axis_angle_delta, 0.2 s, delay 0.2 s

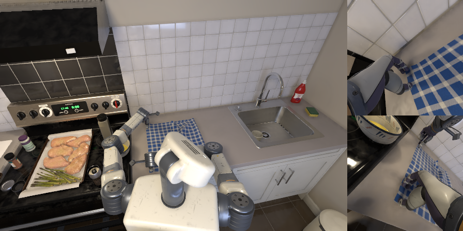R 411 194 934, 0 0 -100, 96 29 0, 36, tips 15 21 124, 24 72 125, 6 72 125, -10 40 66, -21 39 60. L 784 309 935, 0 0 -100, -95 -30 0, 36, tips 15 -22 125, 24 -72 126, 6 -72 125, -10 -40 67, -22 -40 59. Base. Camera -249 -50 1878, 78 11 -62, 12 -99 -2

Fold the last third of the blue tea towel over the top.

right position: 0.0 0.0 -1.1; rotation: 0.60 -0.69 -0.41 0.1; gripper: 3.6; thumb: 0.0 0.0 0.0; index: 0.0 0.0 0.0; ring: 0.0 0.0 0.0; little: 0.0 0.0 0.0
left position: 0.0 0.0 -1.1; gripper: 3.6; thumb: 0.0 0.0 0.0; index: 0.0 0.0 0.0; middle: 0.0 0.0 0.0; ring: 0.0 0.0 0.0; little: 0.0 0.0 0.0
base: 0.0 0.0 0.0
